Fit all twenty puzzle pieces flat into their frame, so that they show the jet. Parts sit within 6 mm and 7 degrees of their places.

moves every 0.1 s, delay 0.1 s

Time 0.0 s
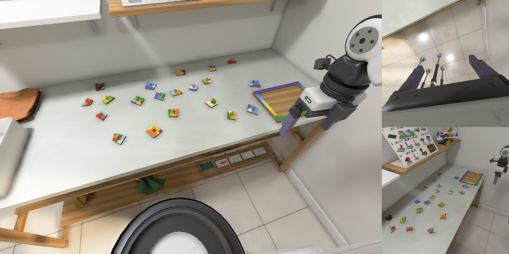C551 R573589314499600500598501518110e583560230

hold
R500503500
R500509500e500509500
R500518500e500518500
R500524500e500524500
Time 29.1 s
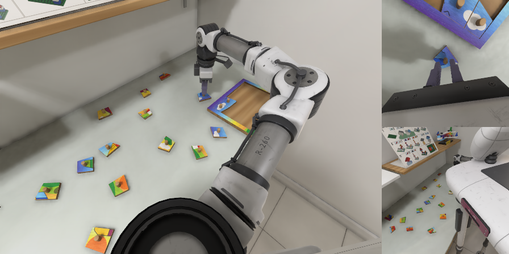C551 R514620394500600500500500400023e551556313

R500512500
R501509500500500500477
R501505500
R500502500
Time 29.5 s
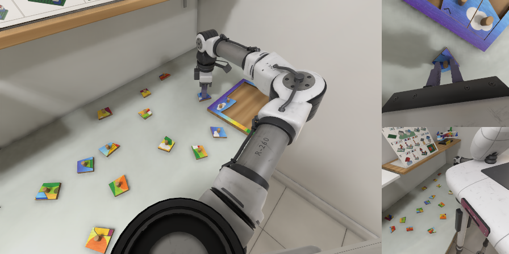C551 R514625394499600500500500400023e552558314

R500501500
hold
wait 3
R500494500
R500487500500499500500
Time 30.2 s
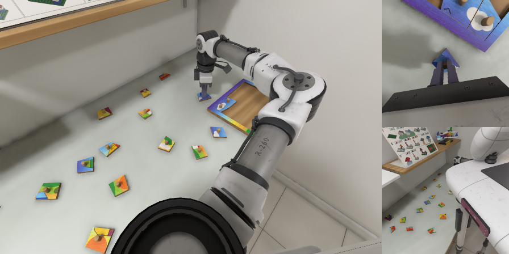C551 R514625394499600500500500400011e552559314

R502483500500496500500
R504484500500492500500e499490498
R504488500500490500500
R503492499500489500500
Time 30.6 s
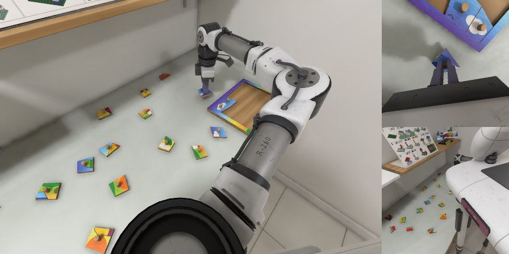C551 R516619394500600500508500400011e552556313

R503495500500489500500
R504497500499488500500
R505497500499487500500
R505496500500485500500
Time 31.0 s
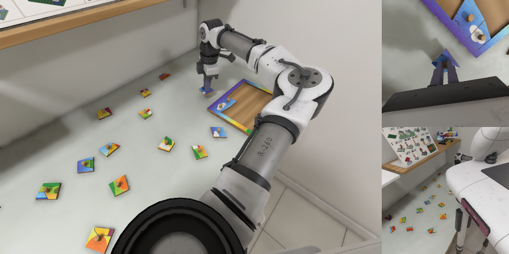C551 R517616394499600499525499403011e552555312

R505496499500482500500
R505497499500481500500
R506498500500482500500e503499496
R506498500500482500500
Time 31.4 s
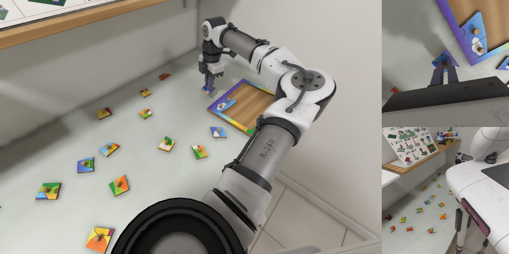C551 R519615394499600499550500413011e553556312

R506497499500481500500
R506498499500481500500
R506499500500481500500
R506499500500481500500
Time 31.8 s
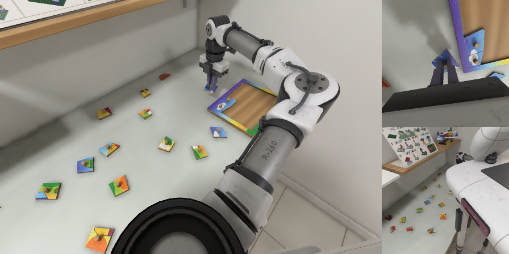C551 R522614394499600500572500431011e555557311

R506499500500482500500e502500498
R506499500500482500500e502500498
R506499499500481500500e502500498
R506499499500481500500
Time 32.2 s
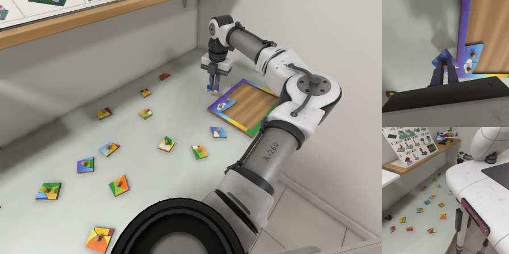C551 R525614394499600500589501454011e556558310

R506499500500481500500
R506500500500482500500
R506501499500482500500
R506500499500481500500
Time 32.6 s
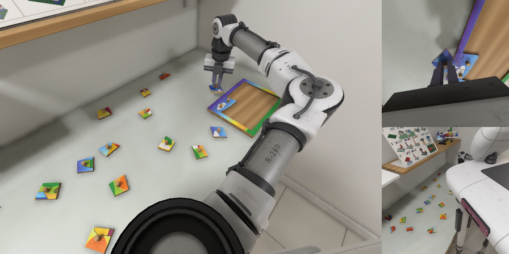C551 R527613393499600500598501480011e557558309

R506500500500481500500e502500498
R506500500500481500500
R506499500500481500500
R506500500500482500500
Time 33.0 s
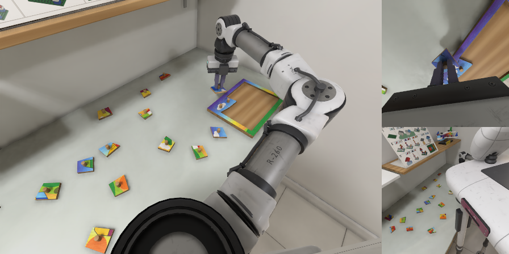C551 R530613393499600500600501509011e558559309

R506500500500482499500
R506500499500481499500
R505500499500481500500e502500498
R505500499500481500500e502499498
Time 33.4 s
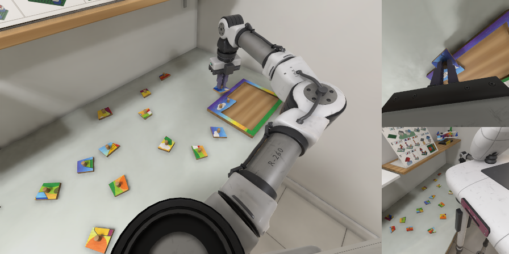C551 R532613393500600500593500536011e559561308

R506500500500481500500e502500497
R506501500500482500500
R506500499500482500500
R506500499500481500500
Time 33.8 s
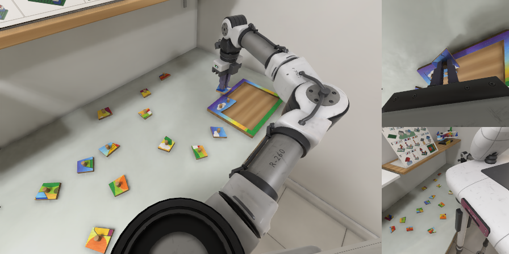C551 R535613393499600500579501561011e559561307

R506500500500481500500
R506500500500481500500
R506500500500482500500e501499499
R506500499500482500500
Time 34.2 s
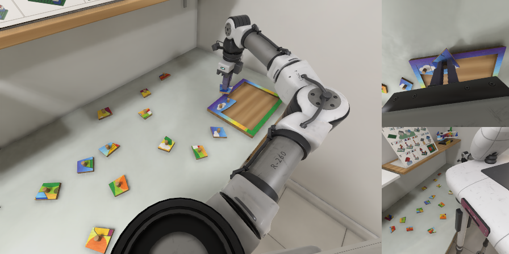C551 R537613393499600500559501581011e560563307

R506500499500481500500
R506500500500481500500
R506500500500481500500
R506500500500481500500
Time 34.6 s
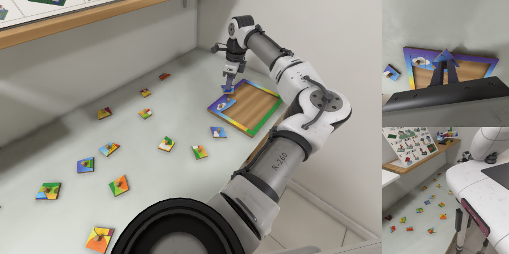C551 R540613392499600500534500594011e561563306

R506501499500482500500e501499500
R505501499500482500500
R506500500500481500500
R506501500500481500500
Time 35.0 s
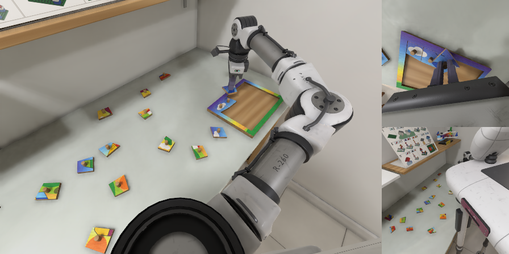C551 R542614392499600500506500600011e562564305

R506501500500481500500
R506501499500481499500
R506502499500482499500e502500497
R507502500500483500500e501499499
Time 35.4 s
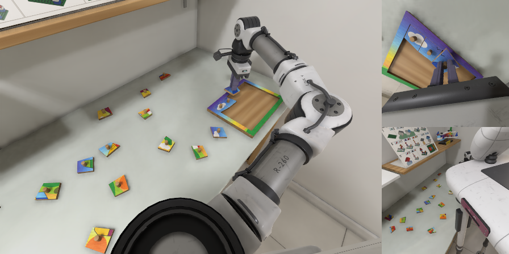C551 R545614392500600500478500597011e562565305

R508503500500485500500e502501497
R508505499500489500500
R506507499500494500500
R505508500
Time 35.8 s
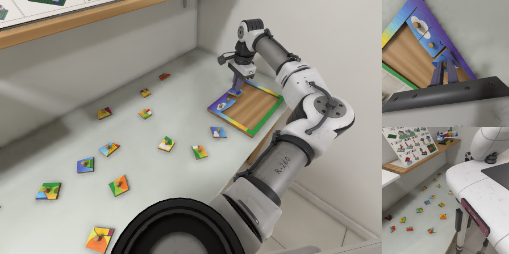C551 R548616392499600500459500591011e563565304

R503506500500499500500
hold
hold
hold
hold
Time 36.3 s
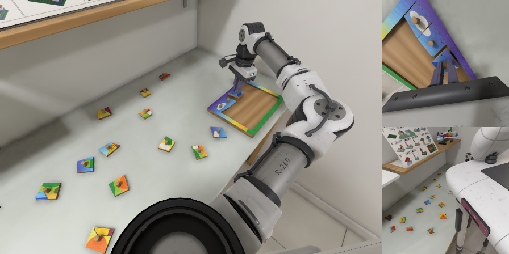C551 R549618392499600500458500591011e564567304

R499504500
R498508500
R499510500500499500500
R500509500
R500507500
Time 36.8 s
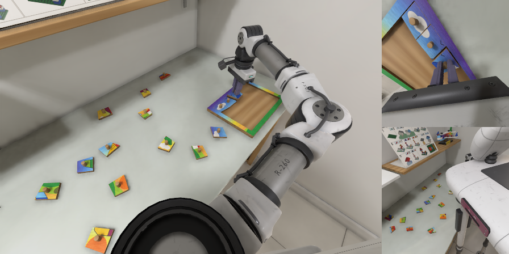C551 R549621392499600500457500590011e564568304

R499505500
R498503500
R498502500
hold
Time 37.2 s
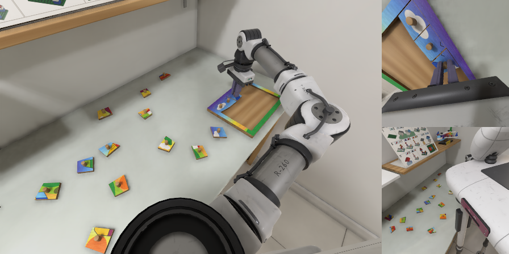C551 R548623392499600500457500590011e564570304

hold
R500501500500500500512
hold
hold
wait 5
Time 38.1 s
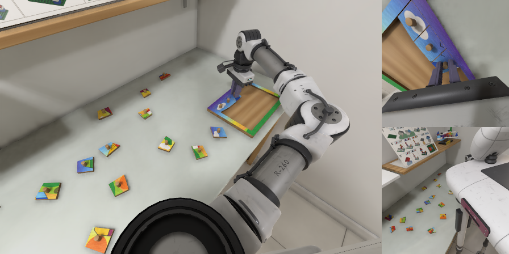C551 R548623392499600500457500590022e564570304

R500498500
R500493500
R499487499
R497481493e503487494
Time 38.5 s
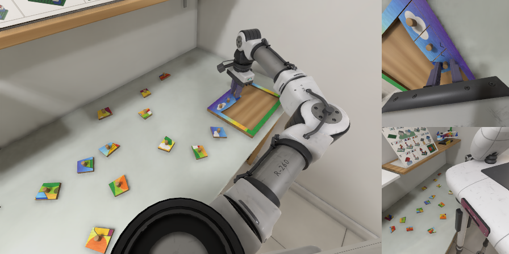C551 R548622392500600500457500590023e564569304

R493479485500501500500
R488483473500502500500
R483490463500502500500
R481495456500503500500e520494468
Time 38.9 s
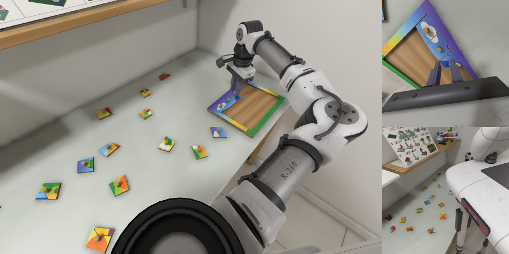C551 R545615385500600500458500591023e567565299

R478498453500503501500e518495469
R478500452499503501500e516497470
R478501452499503501500e514497471
R478501452499503501500e512497472
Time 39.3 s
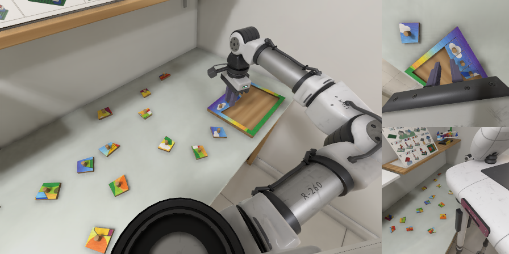C551 R536613365500600500462500593023e575563286

R479502455499503500500e510498475
R482506463e509502479
R487510473500501501500e506504485
R493511484
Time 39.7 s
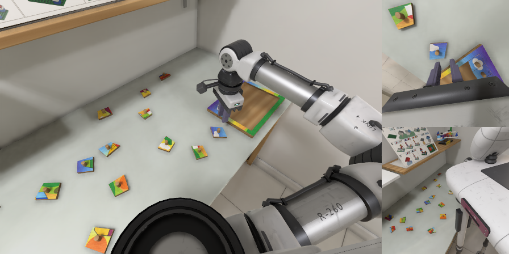C551 R527614347500600500466500594023e580562275

R497510493
R498506498
hold
hold
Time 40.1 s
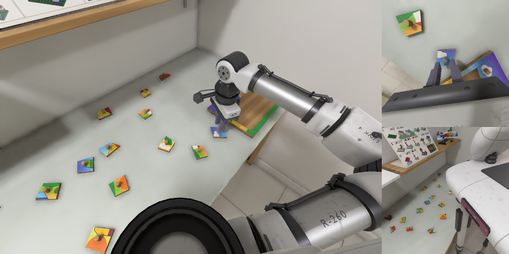C551 R525618342499600500466500594023e581564272

hold
R500503500
R500507500
R500511500
R501513500
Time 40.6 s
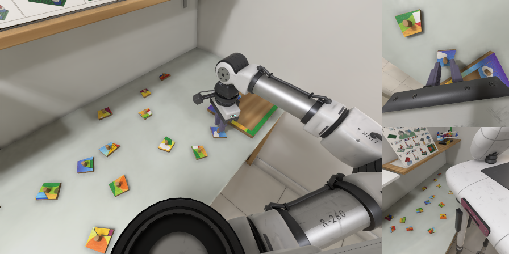C551 R525620342499600500466500594023e581565272

R500512500
R500509500500500500477
R500505500
R500502500
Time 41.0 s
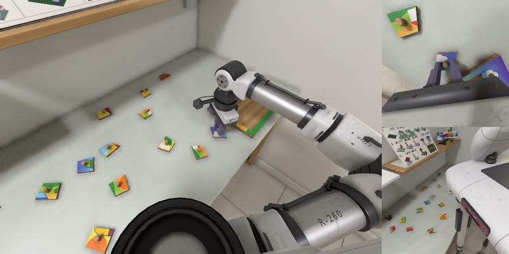C551 R525625342499600500466500594023e581568272

R500501500
hold
hold
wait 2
R500494500
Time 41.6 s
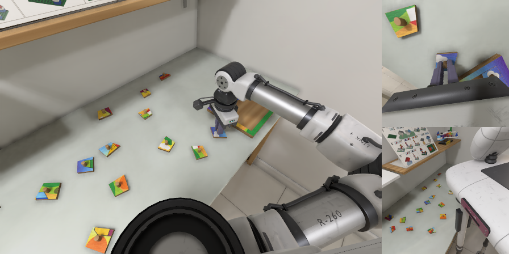C551 R525625342499600500466500594011e582568273

R500486501
R503478506500502500500e497487503
R507476512499505500500e496483505
R512480521500510500500
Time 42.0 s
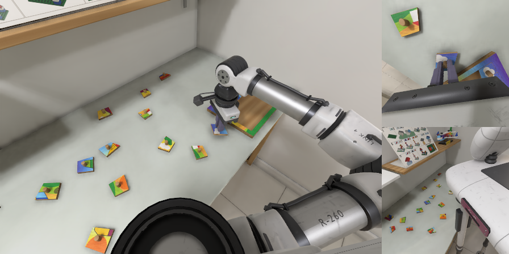C551 R526620343499600500467500594011e581565273

R516486529500514500500
R519493535500517500500
R521498538500519499500
R522500539500519499500e490497521
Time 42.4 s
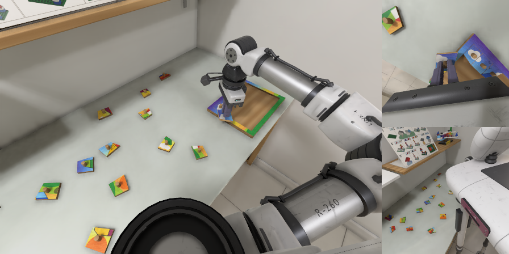C551 R532613355499600499486501599011e578562279

R521500539501519499500e489496521
R521500539501519499500e488499522
R522501539501519500500e486501526
R522501539500519500500e484501526
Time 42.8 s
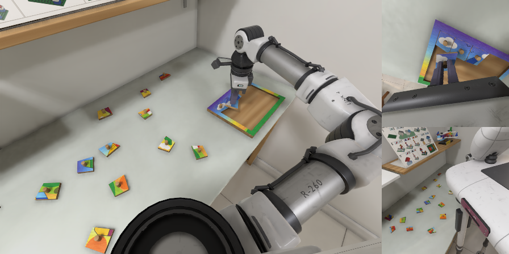C551 R542613372499600499515501599011e573561289

R521501539500519499500e481502529
R520501538501519499500e480503528
R520502537501517499500e478503527
R519505533501513500500
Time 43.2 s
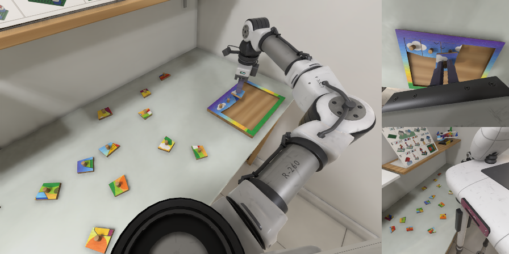C551 R551613388499600499542501591011e565562301

R515508527501508500500
R509511517500504499500
R504510508
R502506503
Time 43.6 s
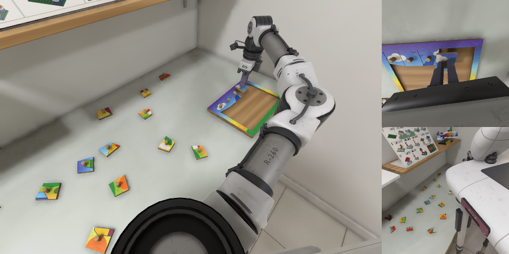C551 R557616400499600499554501584011e557565311

hold
hold
hold
hold
R499504500
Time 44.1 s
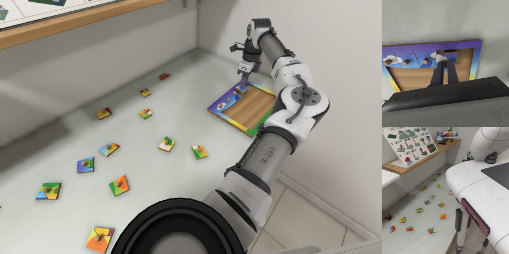C551 R558618401500600500554501584011e556566312

R499508500501501500500
R500510500
R500509500
R499507500
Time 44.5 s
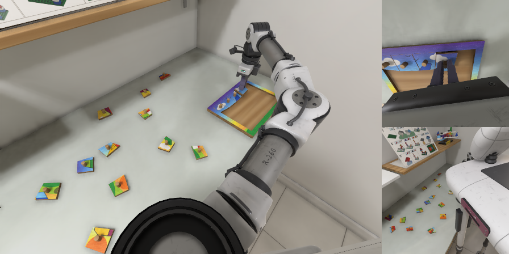C551 R558621401499600500555500583011e557567311

R499505500
R499503500
R499502500
R499501500
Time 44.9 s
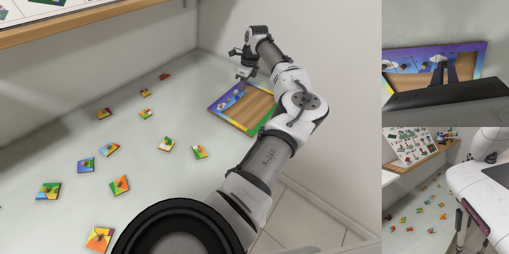C551 R557623401500600500555500583011e557568311

hold
hold
R499501500500500500512
hold
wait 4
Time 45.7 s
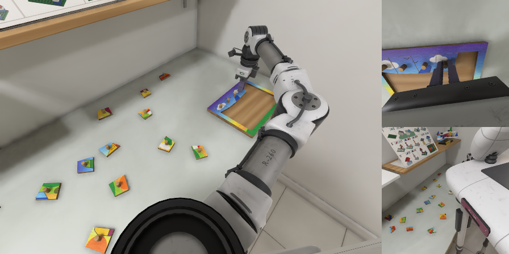C551 R557623401500600501555500583020e557569311

R501496500
R501489500
R496483498e499487500
R489479494
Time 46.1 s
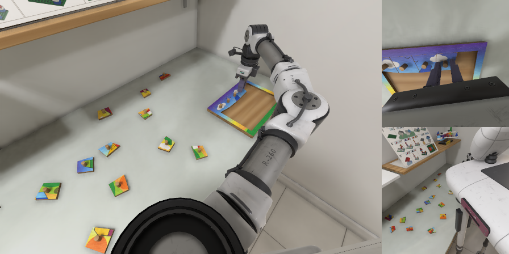C551 R557621401500600500555500583023e557568311

R480481488
R469487481
R460493476500499501500
R456497474e511492486
